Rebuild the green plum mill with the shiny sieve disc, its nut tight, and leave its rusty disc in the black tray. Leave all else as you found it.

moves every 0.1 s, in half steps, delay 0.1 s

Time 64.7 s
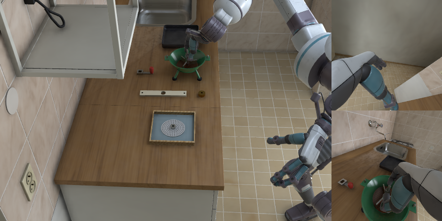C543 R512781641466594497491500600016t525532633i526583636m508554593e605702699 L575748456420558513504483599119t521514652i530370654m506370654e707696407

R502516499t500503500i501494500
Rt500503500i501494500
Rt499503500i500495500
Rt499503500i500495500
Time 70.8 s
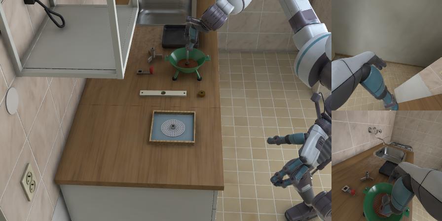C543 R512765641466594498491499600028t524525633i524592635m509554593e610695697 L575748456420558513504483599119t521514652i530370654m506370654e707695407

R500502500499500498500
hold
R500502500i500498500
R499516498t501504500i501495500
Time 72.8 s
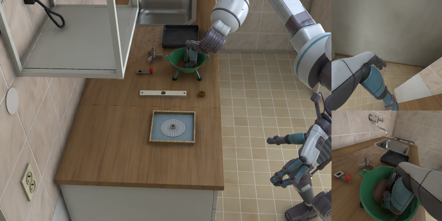C543 R512792641467594498491500600007t525537633i527574635m509554588e600706699 L575748456420558513504483599119t521514652i530370654m506370654e707696407

Rm500500496
Ri501490496m500500496
R499498498m500500496
R499496498
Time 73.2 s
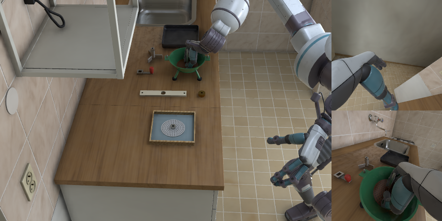C543 R512792641467594498491499600006t524538633i527574636m509554582e600706698 L575748456420558513504483599119t521514652i530370654m506370654e707696407

R502488499m500500497
R502478499
R502458499m500501498
R501440497
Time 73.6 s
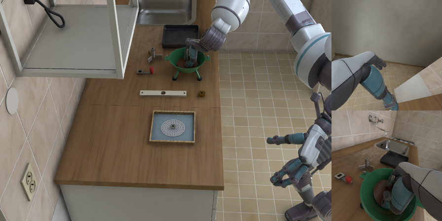C543 R512788641467594497491500600006t524538633i527574636m509555580e602704698 L575748456420558513504483599119t521514652i530370654m506370654e707696407

R501420497
R502414499
R500418500
R499430504
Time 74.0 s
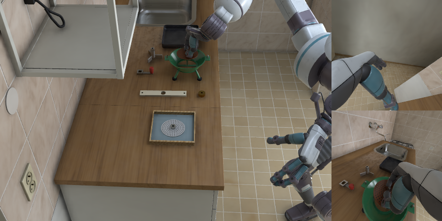C543 R512770641467594497491500600007t524538633i527574636m509555579e608698697 L575748456420558513504483599119t521514652i530370654m506370654e707696407

R497440535500506500500
R495452572500512500500
R491470604500514500500
R491490621500514500500
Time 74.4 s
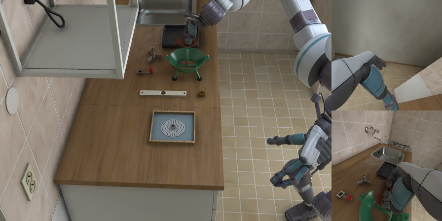C543 R511762654467594499498500600007t524538633i527574636m509555579e616697700 L575748455420558513504483598119t521514652i530370654m506370654e707696406

R489504630500514500500
R489510628503514501500
R491518628503514501500
R490526626503516501500
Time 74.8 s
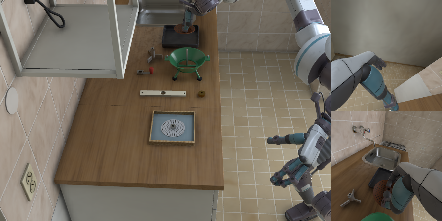C543 R509763680467594502507501600007t524538633i527574636m509555579e626700705 L575748456420558513504483598119t521514652i530370654m506370654e707696406

R491538621503516501500e519514513
R491552615503514501500i502489494m500501499e508518512
R492572600502514499500e498522511
R494584580502514499500
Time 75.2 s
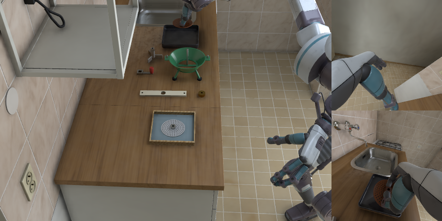C543 R508774704467594505517500598007t524538633i527574636m509556578e629704708 L575747456420558513504483598119t521514652i530370654m506370654e707696406

R495584553503514501500
R497572528503512501500
R499550511503510501500
R501530502502508499500
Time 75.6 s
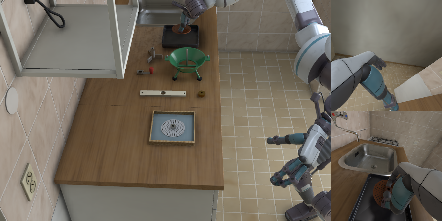C543 R507789712467594509526500596007t524538633i527574636m509556578e625708709 L575748456420558513504483599119t521514652i530370654m506370654e707696407

R501514497500506500500
hold
hold
hold
R500510500
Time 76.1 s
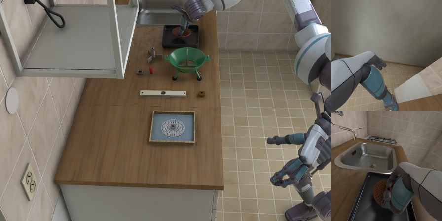C543 R507791712468594510528500596007t524538633i527574636m509556578e623708709 L575748456420558513504483599119t521514652i530370654m506370654e707696407

R500522500
R500536500e491516505
R500544500e489520506
R500540500
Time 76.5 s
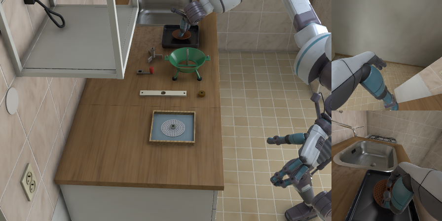C543 R507799712468594510528500596007t524538633i527574636m509556578e622711710 L575748456420558513504483599119t521514652i530370654m506370654e707696407

R500528500
R500514500
R502508499
hold
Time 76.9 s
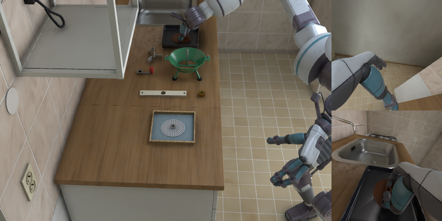C543 R507801712468594510528500596008t524537633i527574635m509556578e621712710 L575748455420558513504483599119t521514652i530370654m506370654e707696407

R500504500
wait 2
Rt500505499i501495498
R498502501t499500500i500499500
Rt500499500i500501500
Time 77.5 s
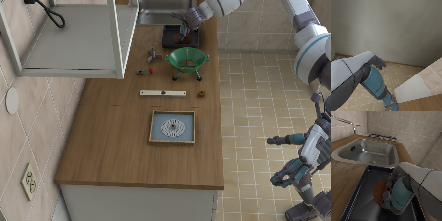C543 R507801712468594510528500596008t524536634i527574635m509556578e621712710 L575748455420558513504483598119t521514652i530370654m506370654e707696407

hold
Rt500499500i500501500
R500498500t500498500i500501500
R500492500t500494500i499505499m500500501
R500482500t500491500i498512499m500499506
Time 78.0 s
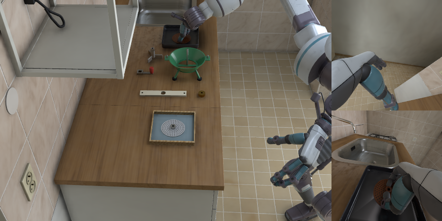C543 R507801712468594510528500596012t524534633i527576635m509556578e621712710 L575748456420558513504483599119t521514652i530370654m506370654e707696407

R500464500t500494500m500500507
R502444499t500498500i499506500m500500507
R501414489500494500500t500502500m500500507e526474495
R499392473500486500500m500499506e532470495
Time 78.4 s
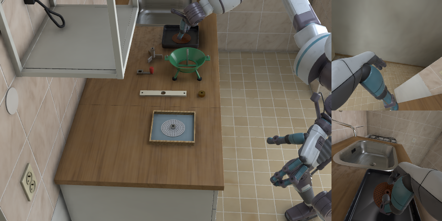C543 R507792712468594510528500596024t524527633i525587635m509556587e624708709 L575748456420558513504483599119t521514652i530370654m506370654e707696407

R499386448500484500500m500499505e525470492
R496396421500482500500e509476490
R493416399500482500500
R490434385500482500500
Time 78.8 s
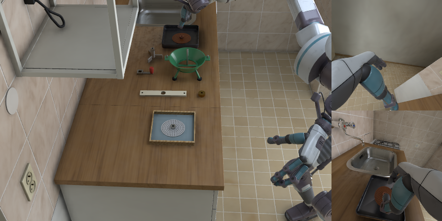C543 R506769699466594506516500599021t524529633i525587635m509555593e627703707 L575747456420558513504483599119t521514652i530370654m506370654e707695407

R491452374500484500500
R492462370500484500500
R491472374498484501500
R491480381498484501500
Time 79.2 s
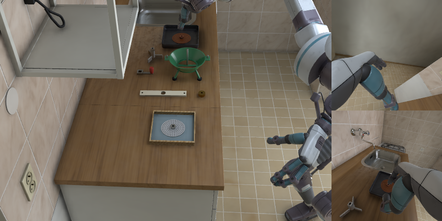C543 R505759673466594503505499600021t524529633i525587635m509555593e618700703 L575748456420558513504483599119t521514652i530370654m506370654e706695407

R492488382498484501500
R491492381498484501500
R492494378498484501500
R491496374497484499500
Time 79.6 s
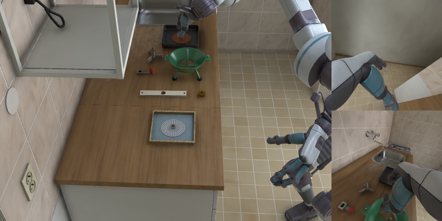C543 R503756648465594499494499600021t524529633i525587635m509555593e608694695 L575748456420558513504483599119t521514652i530370654m506370654e706695407

R492498372497484499500
R492502370498484501500
R492506370498482501500
R492508370498482501500
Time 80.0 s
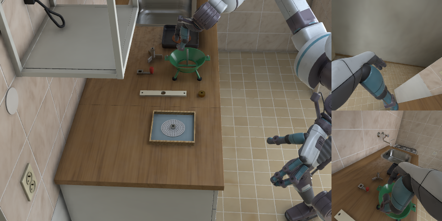C543 R501756618466594495481498598021t524529633i525587635m509555593e596684680 L575748456420558513504483599119t521514652i530370654m506370654e706695407

R490512370498484501500
R492516370498484501500e439486426
R490520370496482499500e431506435
R489526375496482499500e423524442
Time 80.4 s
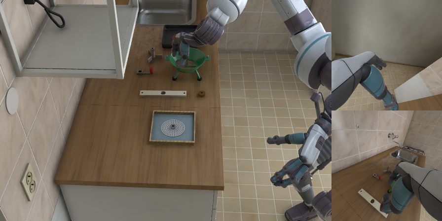C543 R499758594466594492471498596021t524529633i525587635m509555593e584679663 L575748455420558513504483599119t521514652i530370654m506370654e707695407

R490532377496484501500e428518431
R491540381498484501500e429522429
R493548386498484501500e422544440
R492556395498484501500e421560449
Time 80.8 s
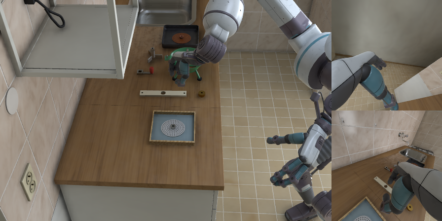C543 R497765569468594487460499592021t524529633i525587635m509555593e569684649 L575748456420558513504483599119t521514652i530370654m506370654e706695407

R490568408498486501500e423570454
R492576420496486501500e434564455
R494586439496486501500e442568471
R496586457498484501500e454562482
